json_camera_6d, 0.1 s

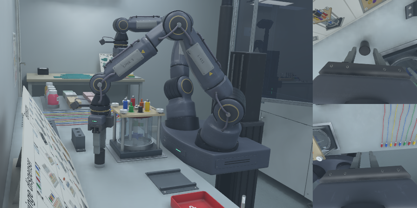R -174 -148 1478, -5 98 19, -38 -20 90, 25. L -195 150 1065, -5 98 19, 13 -18 97, 52. Base. Camera 432, 5 -98 -19
{"right": {"position": [-0.174, -0.148, 1.478], "rotation": [-0.922, 0.030, -0.386, -0.384, -0.199, 0.902], "gripper": 0.025}, "left": {"position": [-0.195, 0.150, 1.065], "rotation": [-0.990, -0.071, 0.124, 0.135, -0.182, 0.974], "gripper": 0.052}, "base": [0.000, 0.000, 0.000]}

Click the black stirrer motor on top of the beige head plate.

{"right": {"position": [-0.175, -0.148, 1.479], "rotation": [-0.922, 0.030, -0.386, -0.384, -0.199, 0.902], "gripper": 0.025}, "left": {"position": [-0.196, 0.167, 1.069], "rotation": [-0.990, -0.072, 0.124, 0.135, -0.182, 0.974], "gripper": 0.052}, "base": [0.000, 0.000, 0.000]}
